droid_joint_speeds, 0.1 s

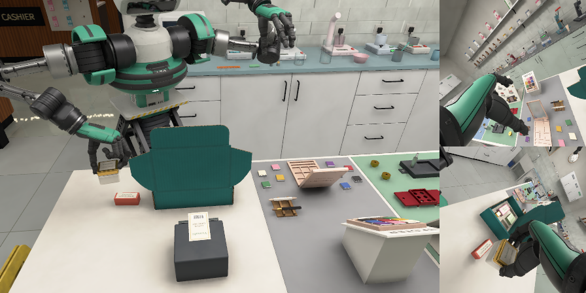R joints 107 100 -104 125 112 -53 -59, 392 -299 1009, 26 -2 -97, 31 95 7, 48, tips 14 -3 124, 23 60 124, 4 60 122, -10 40 66, -22 39 60. L joints 75 53 -30 124 57 -91 40, 490 188 1271, 42 -7 -91, -89 16 -42, 96, tips 15 12 123, 23 -106 124, 6 -106 125, -10 -40 66, -21 -39 60. Torso joints 290. Base. Camera 1084 -458 1485, -67 51 -54, 60 80 0

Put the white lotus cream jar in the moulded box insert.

[-0.18, -0.58, 0.07, 0.27, -0.75, 0.41, 1.20, 0.65, 0.000, 0.000, 0.000, 0.000, 0.000, 0.000, 0.000, 0.000, 0.000, 0.000, 0.000, 0.000, 0.000, 0.000, 0.000, 0.01, 0.00, 0.00, 0.00, 0.00, -0.01, 0.01, 0.00, 0.000, 0.000, 0.000, 0.000, 0.000, 0.000, 0.000, 0.000, 0.000, 0.000, 0.000, 0.000, 0.000, 0.000, 0.000, 0.000, 0.000, 0.000, 0.00]
